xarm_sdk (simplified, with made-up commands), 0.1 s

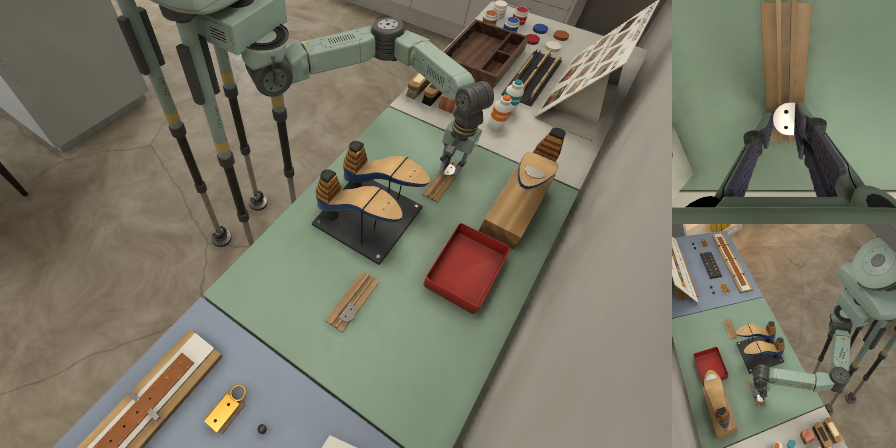R 767 151 830, 0 0 -100, -100 1 0, 27. Base. Camera 979 -734 1732, -33 47 -82, 82 58 0
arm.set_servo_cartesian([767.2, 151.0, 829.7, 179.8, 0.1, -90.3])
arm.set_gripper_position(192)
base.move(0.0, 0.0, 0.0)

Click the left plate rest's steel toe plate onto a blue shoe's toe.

arm.set_servo_cartesian([766.5, 146.8, 844.7, 179.8, 0.1, -90.3])
arm.set_gripper_position(135)
